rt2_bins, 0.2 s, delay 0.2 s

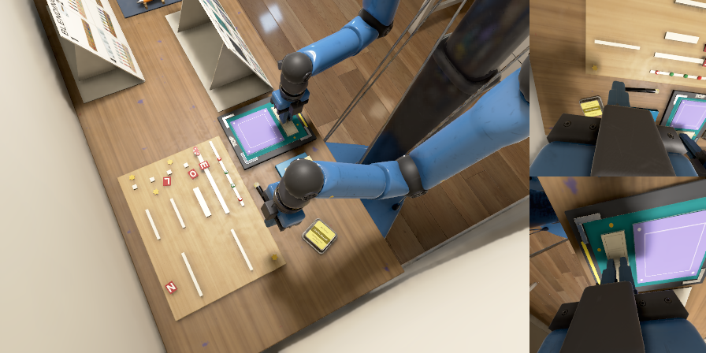R 297 -157 35, 1 0 -100, 100 0 1, 10. L 502 131 134, 21 -1 -98, -4 -100 0, 0. Base. Camera 686 328 1022, -23 -32 -92, -89 45 6

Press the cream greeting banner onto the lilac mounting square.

0 127 127 121 128 128 128 228 128 128 128 128 128 128 254 128 128 128
